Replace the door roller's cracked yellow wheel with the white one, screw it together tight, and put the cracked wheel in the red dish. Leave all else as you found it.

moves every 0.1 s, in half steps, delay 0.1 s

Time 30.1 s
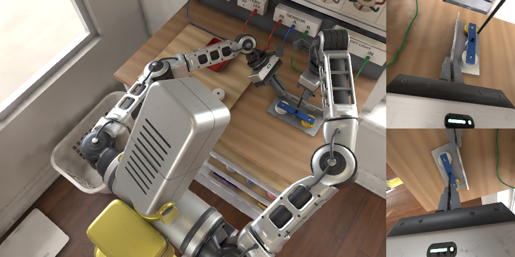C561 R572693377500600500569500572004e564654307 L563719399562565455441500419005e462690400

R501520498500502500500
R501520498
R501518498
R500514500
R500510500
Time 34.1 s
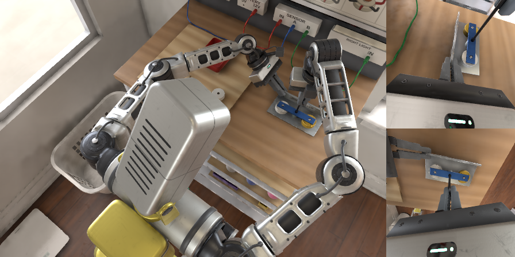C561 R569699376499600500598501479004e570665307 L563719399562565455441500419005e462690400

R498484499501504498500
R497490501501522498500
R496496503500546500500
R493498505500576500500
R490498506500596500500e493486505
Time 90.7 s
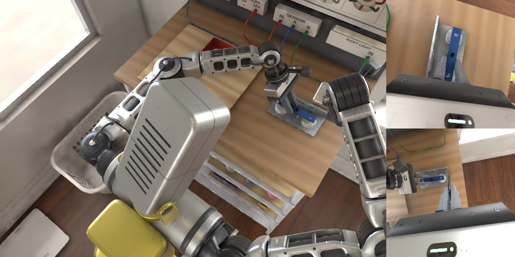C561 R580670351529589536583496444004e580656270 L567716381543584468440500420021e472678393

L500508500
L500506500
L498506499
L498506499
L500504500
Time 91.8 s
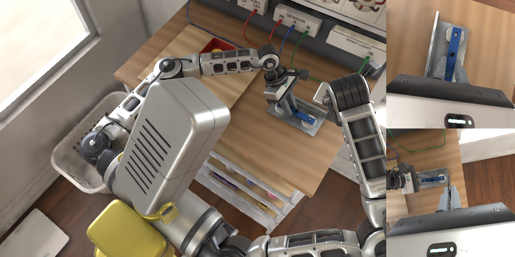C561 R580670351529589536583496444004e580656270 L567719381544584467440500420022e472680393

hold
hold
R495506509498504503500 L495492504
R488514525492508509500 L488478509
R480524539487512515500 L479462518498500499500
R474530550484516521500 L473450528497500496491
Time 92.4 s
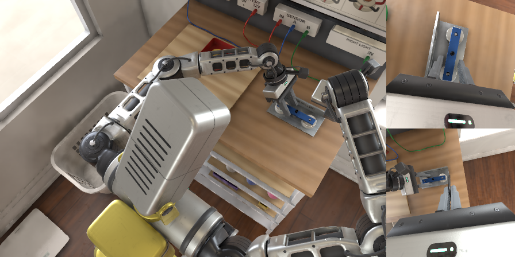C561 R579672354526591533581497442004e580656274 L566717382544584468440500420036e470679394

R471534555480520523500 L469452547492500489500
R470536557480520523500 L467464564485500482494
R470536557481520521500e462490575 L469484572482500479500
R471536555480520519500e453488575 L472502571483500477497
R475530548482518515500e454498573 L477510558486500481500
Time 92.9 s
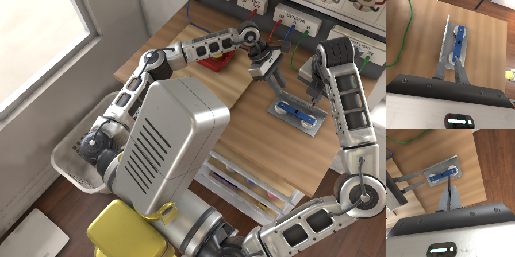C561 R572681368510599512570502428004e572654295 L558707396553575460440500420021e460680401

R480526539485514515500 L484512541489500487500
R487516523492508509500 L493508521495500493500
R495506509 L497504510
R500500500500500500500
hold
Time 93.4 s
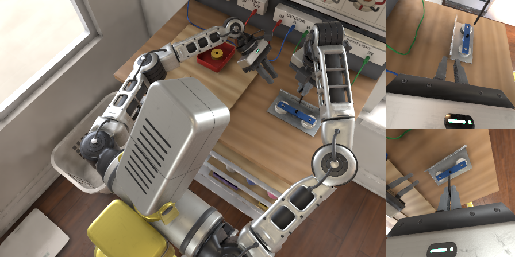C561 R567687377500600501562500421004e564655308 L554709406561565454440500420018e455686404

hold
R500504500500508500500 L507508492
R499510502500518500500 L518520485
R501514503500524500500 L528530479
R501516503500528500500 L533534477
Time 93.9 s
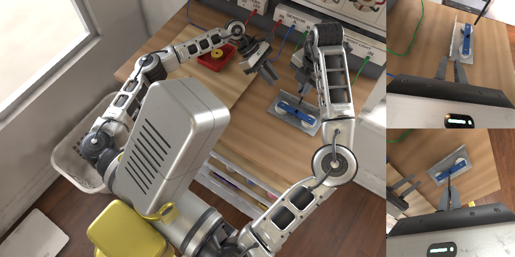C561 R567688377500600500556500417004e564655309 L556711404561565454440500420018e456687403

R499516502500528500500 L533534475
R499514502500526500500 L528530479500498500500
R499510502500520500500 L519520487
hold
L501502498
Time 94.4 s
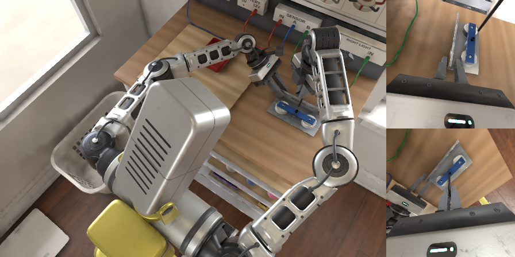C561 R567692378500600500535500406004e565657308 L563719399561565455441500419018e462691400

L500500500500500500482
hold
hold
hold
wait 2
R501508498500496500500
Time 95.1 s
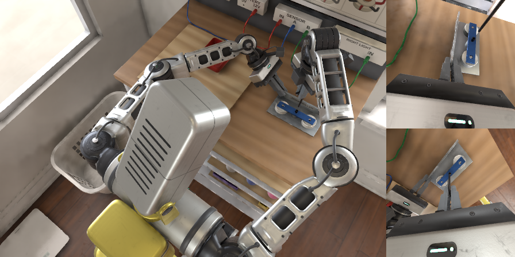C561 R567692378500600500534500406004e565657308 L563719398561565455441500419005e462691400

R499516497500494500500
R499520497500494500500
R499520497500494500500
R500518500
R500514500500498500500
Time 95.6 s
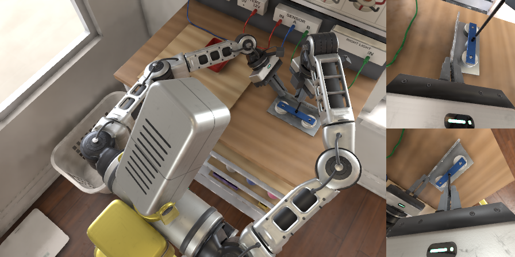C561 R567696377500600500539500408004e567659307 L563719398561565455441500419005e462691400

R500512500
R500510500
hold
hold
R499502502500522500500
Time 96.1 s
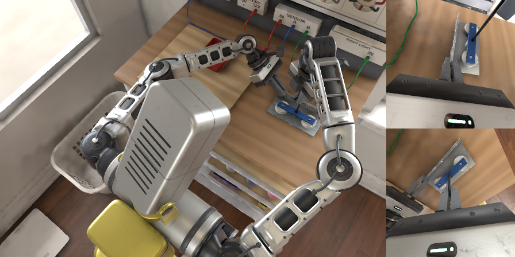C561 R567698377500600500540500408004e568660307 L563719398561565455441500419005e462691400

R498502503500548500500
R498502508500576500500
R500502512499596502500
R502502513500606500500
R503502511501608498500e489488508
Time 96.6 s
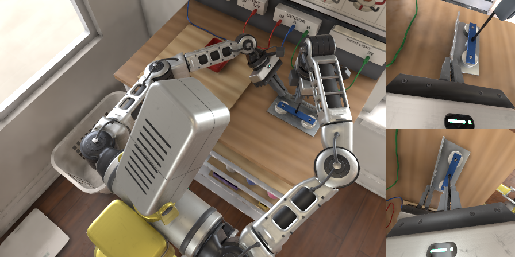C561 R567698379500600500488500401004e566659309 L563719398561565455441500419005e462691400

R506502510501608498500
R509502509500608500500
R510502506500606500500
R511502504501606498500
R512502502501606498500
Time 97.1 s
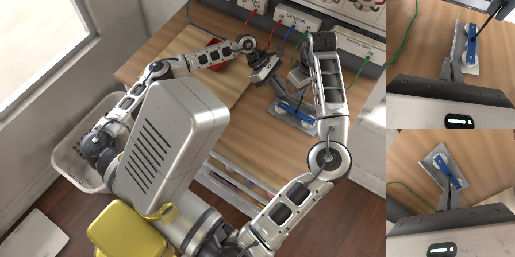C561 R568698382500600500409500458004e563658311 L563719398561565455441500419005e462691400

R513502501500606500500
R513502498500606500500
R512502495498608499500
R509502491498608499500e498488495
R508502491500606500500e502486492
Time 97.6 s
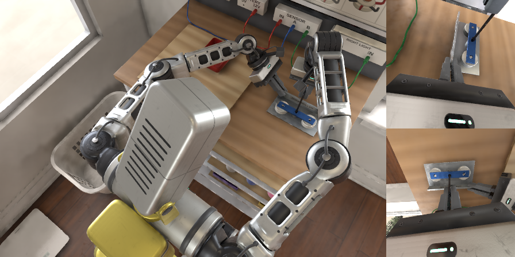C561 R572698381500600500416500554004e563657311 L563719398561565455441500419005e462691400

R506502490500606500500e503488490
R504502489500606500500
R501502489498606499500
R500502488499606502500
R497502489500606500500
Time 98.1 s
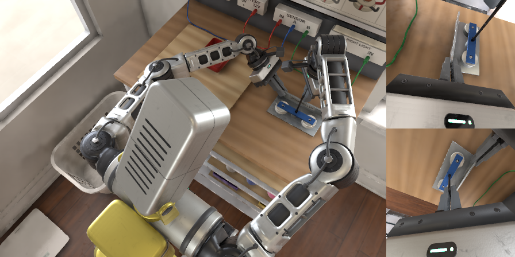C561 R573699379500600500501500600004e564653308 L563719398561565455441500419005e462691400

R495502488500606500500
R491502491497606501500
R491502491499604502500
R492502493499584502500e491482495
R495502497499560502500e491486500
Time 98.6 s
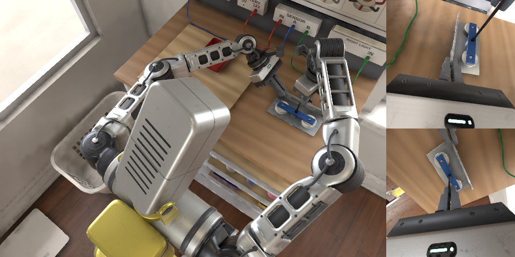C561 R572699376500600501585499553004e564649304 L563719398561565455441500419005e462691400

R497498498498532499500
R498492499
R500486500500502500500
R500482500500498500500
R502490501500478500500
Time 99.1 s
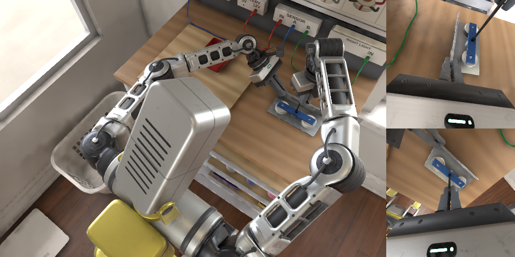C561 R571697376500600500596500527004e562647304 L563719398561565455441500419005e462691400

R505496503500452500500
R507498504500424500500
R508496507500404500500
R507498508500396500500
R506498510501392498500
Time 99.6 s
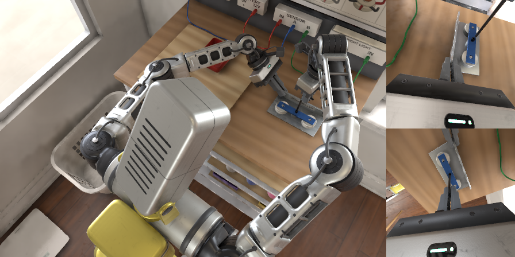C561 R572695377500600500569500572004e563649305 L563719398561565455441500419005e462691400

R503498511501392498500
R502496513500392500500
R500498512500392500500
R497498510500392500500
R492498509500392500500
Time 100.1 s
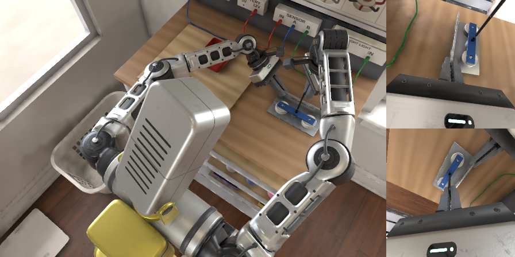C561 R573695380500600500475500597004e562653310 L563719398561565455441500419005e462691400

R492496509500394500500
R492496507501394498500
R490498506500392500500
R489498503500392500500
R488498500500392500500e499496497
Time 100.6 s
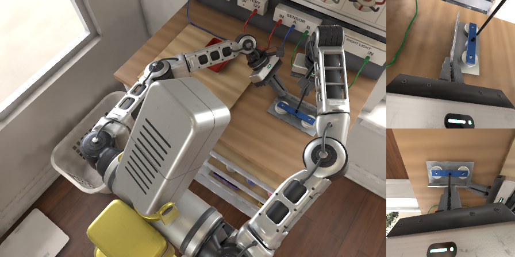C561 R571694382500600500404500529004e561656312 L563719398561565455441500419005e462691400

R489496496500392500500
R489496496500394500500
R491498495500394500500
R493498492499392502500
R494496490499392502500
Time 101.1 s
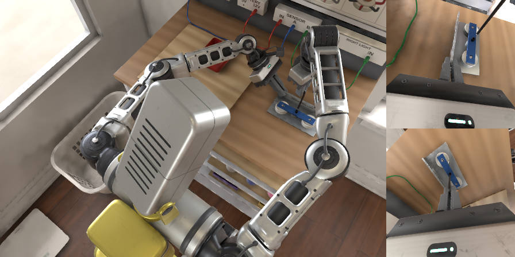C561 R568694381501600500425501434004e562656311 L563719398561565455441500419005e462691400

R494496490500392500500
R497498489500392500500
R500498488500394500500
R502496488500394500500
R504496489500396500500
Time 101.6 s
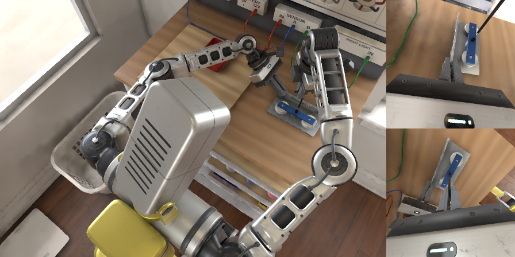C561 R567693378500600500517500401004e565657309 L563719398561565455441500419005e462691400

R507498492500414500500
R505500496500438500500
R501498498498468499500
R501498498498490499500
R500500500
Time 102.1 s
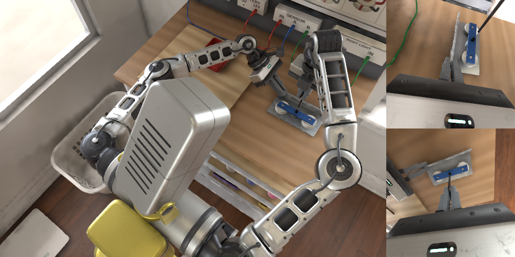C561 R568692377500600500576500434004e567659308 L563719398561565455441500419005e462691400

hold
hold
R498508499
R498516499
R500520500e506502494
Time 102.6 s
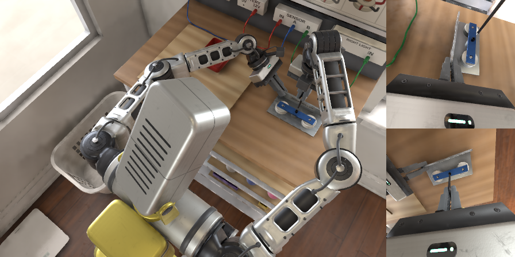C561 R568693376500600500576500435004e567659308 L563719398561565455441500419005e462691400

R500520500
R498516499502500501500
R500514500
R499510502
R500508500
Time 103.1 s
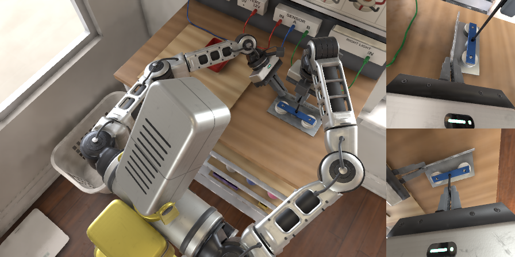C561 R568698376500600500576500435004e569660306 L563719398561565455441500419005e462691400

hold
R500502500
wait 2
R499502502500522500500
R495502504500548500500
R496502507500576500500
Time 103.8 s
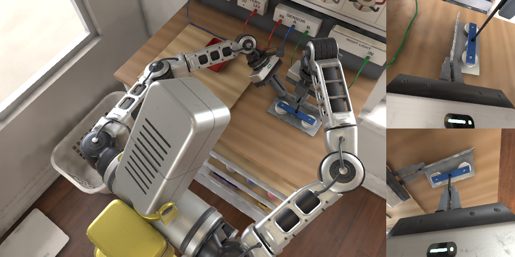C561 R568699377500600500572500430004e569661306 L563719398561565455441500419005e462691400

R495502509500598500500
R496502511500606500500
R499502511500608500500
R500502512500608500500
R503502511500608500500
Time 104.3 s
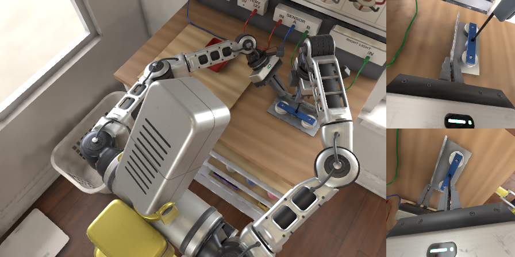C561 R567699379500600500492500400004e566659309 L563719398561565455441500419005e462691400

R506502510502608501500e489490508
R509502509502608501500
R509502508500608500500
R510502506500608500500
R510502503500606500500
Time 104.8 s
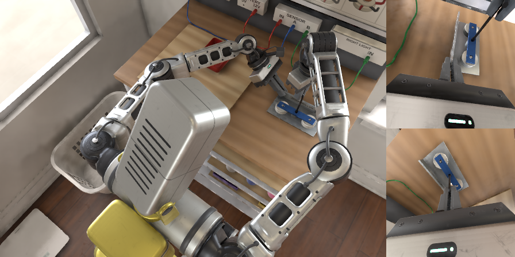C561 R568699382500600500411500455004e563658311 L563719398561565455441500419005e462691400

R511502501500606500500
R513502498500608500500
R512502495500608500500
R508502493498608499500
R508502491498608499500e499486493
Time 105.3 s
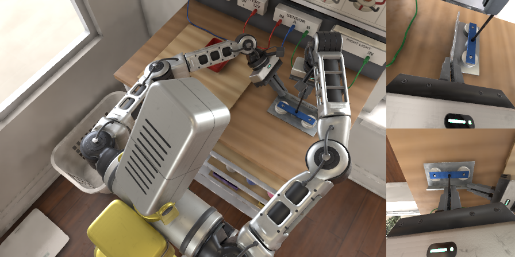C561 R571699382499600501415499552004e563657311 L563719398561565455441500419005e462691400

R506502490498606499500
R504502489500606500500
R502502488500608500500
R500502488499608502500
R497502489497606501500
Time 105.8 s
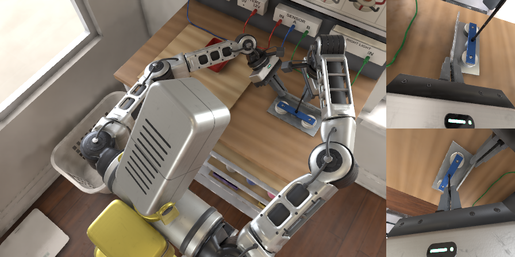C561 R573699379500600501500499600004e564653308 L563719398561565455441500419005e462691400

R492502489499606502500
R491502491500608500500
R491502492499604502500e493480492
R491502495499584502500
R492502498500560500500
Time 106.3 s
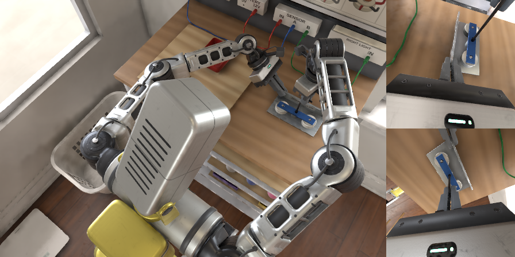C561 R572699376500600500584500554004e563649305 L563719398561565455441500419005e462691400

R496498500500534500500
R498494499
R500488500
R500482500502496501500
R502488501500476500500
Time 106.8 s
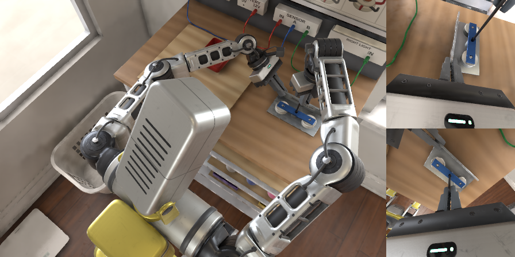C561 R571698376500600500596500527004e562647304 L563719398561565455441500419005e462691400

R505496503500452500500
R506498506500426500500
R509496505500404500500
R507498508500394500500
R506498510501394498500
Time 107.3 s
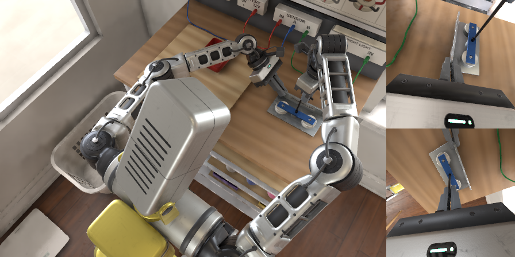C561 R572696377500600500568500573004e563650306 L563719398561565455441500419005e462691400

R503498511501394498500
R500496512500392500500
R499498511500392500500
R499498511501392498500
R495498509501392498500
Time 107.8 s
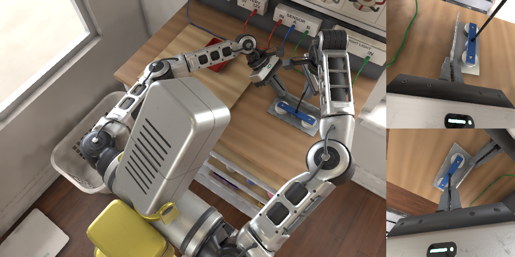C561 R573695380500600500474500597004e562654310 L563719398561565455441500419005e462691400

R492496509500392500500
R492496507500394500500
R490498506500394500500e493500508
R489498503500392500500
R488496500500392500500
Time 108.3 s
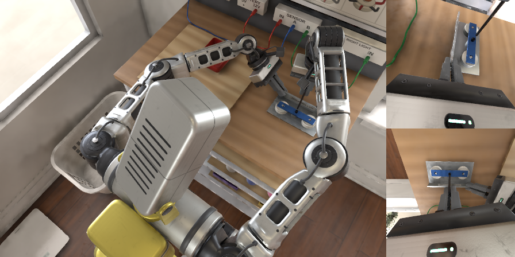C561 R571695382500600500404500529004e561655312 L563719398561565455441500419005e462691400

R488496498500392500500
R489498496500392500500
R491498492500392500500
R493496492500392500500
R494496490500394500500
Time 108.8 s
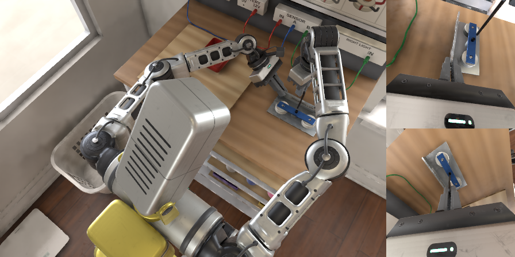C561 R568694381500600500426500433004e562656311 L563719398561565455441500419005e462691400

R494498490500394500500
R499498490500392500500
R501498489498392499500
R502496488498392499500e508498491
R504496489500396500500e508498491
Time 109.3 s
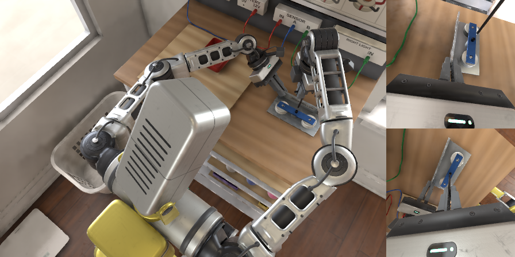C561 R567693379500600500518500402004e565658309 L563719398561565455441500419005e462691400

R505496491500416500500
R505500496500440500500
R501500498500468500500
R500500500500488500500
R500498500
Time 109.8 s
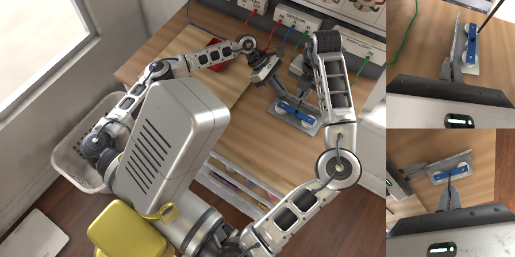C561 R568693377500600500576500435004e567658307 L563719398561565455441500419005e462691400

hold
hold
R500500500
R500504500
R498512499
R499518497
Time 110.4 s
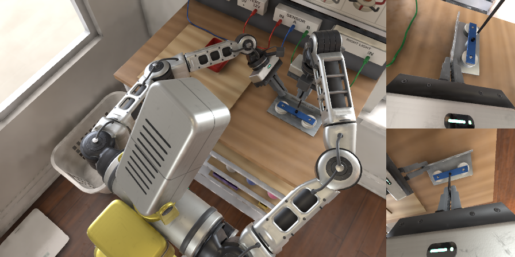C561 R568693377500600500577500436004e567658307 L563719398561565455441500419005e462691400

R501520498
R501518498
R500516500500502500500
R500512500
R500510500
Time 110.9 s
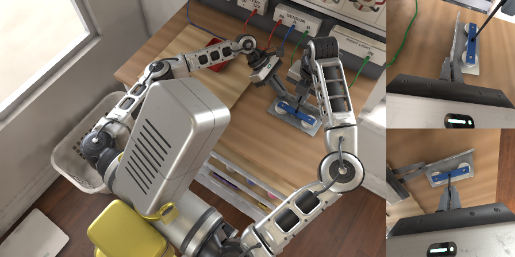C561 R568698376500600500576500435004e569660306 L563719398561565455441500419005e462691400

R500506500
hold
R500502500
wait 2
R499502502500522500500
R496502503499548502500
R496502507500576500500
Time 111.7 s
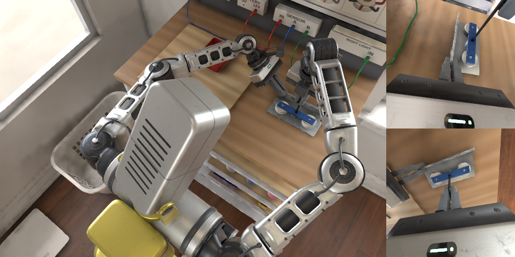C561 R568699376500600500572500431004e569661306 L563719398561565455441500419005e462691400

R495502509500598500500
R496502511500606500500
R499502511500608500500e488488509
R500502512500610500500
R503502511500608500500
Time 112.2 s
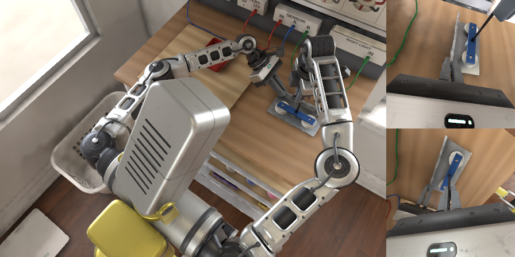C561 R567699379500600500493500400004e566659308 L563719398561565455441500419005e462691400

R506502510500608500500
R509502509500608500500
R509502508500608500500
R511502504501608498500
R512502502501608498500
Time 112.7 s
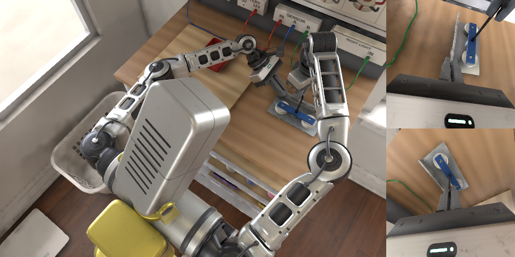C561 R568699381499600500411499454004e564658311 L563719398561565455441500419005e462691400

R512502500500608500500
R511502497498606499500
R509502496498606499500e497488498
R510502494498608499500e496486495
R509502491500608500500
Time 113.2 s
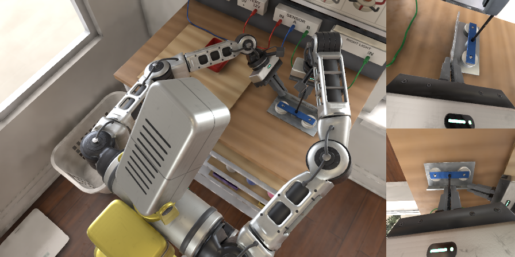C561 R571699381500600500414500552004e563656311 L563719398561565455441500419005e462691400

R506502490500608500500
R504502489500608500500
R502502488498606499500
R500502488497606501500
R497502489499608502500
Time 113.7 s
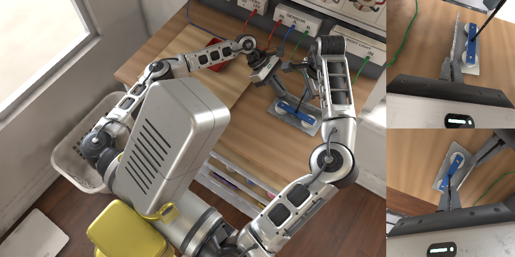C561 R573699379500600500499500600004e564653307 L563719398561565455441500419005e462691400

R494502490500608500500
R491502491500608500500
R491502492499604502500e492480493
R491502495499584502500
R495502497498560499500
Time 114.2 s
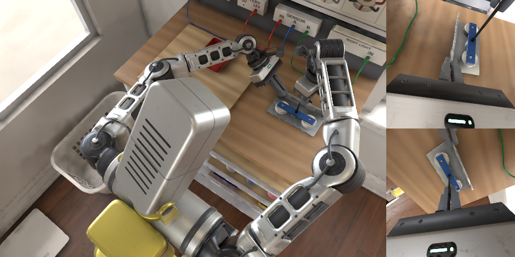C561 R572699376500600501584500554004e564649304 L563719398561565455441500419005e462691400

R497498498500532500500
R498492499
R500486500499502502500
R500482500500496500500
R502490501500476500500
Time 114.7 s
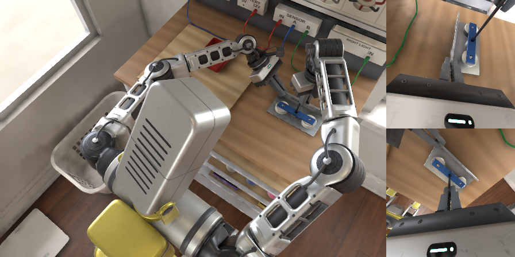C561 R571698376500600500596500527004e562647304 L563719398561565455441500419005e462691400

R505496503500454500500
R507498504500426500500
R508498507501404498500
R507498508500394500500
R506498510500392500500
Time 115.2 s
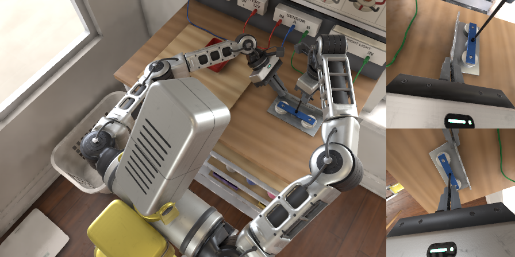C561 R572696377500600500568500573004e563650305 L563719398561565455441500419005e462691400

R503498511501394498500
R500496512501394498500
R499496511500392500500
R497498510500392500500
R495498509500392500500
